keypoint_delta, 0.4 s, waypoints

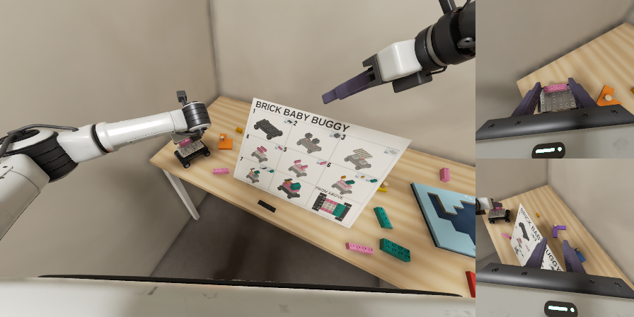R 249 212 377, -25 77 59, 92 0 39, 40. L -211 439 468, -42 75 52, 78 0 63, 71. Base. Head 2 51. Camera 537, 0 78 63, 100 0 0

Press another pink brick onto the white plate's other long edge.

R500500500 L536480445542501500520501534 B500500500
